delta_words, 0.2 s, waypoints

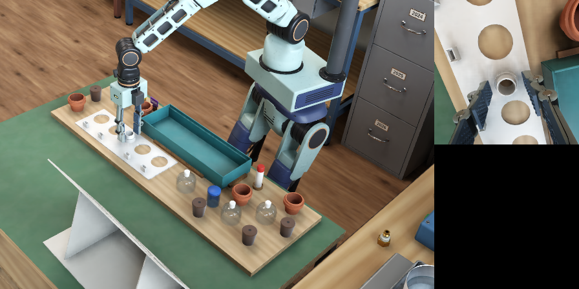R -170 1176 1479, 0 100 0, 69 0 73, 50. Base. Camera 1230, 5 63 77, 100 -9 0

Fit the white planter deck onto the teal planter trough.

R down 7 close 1 B500500500
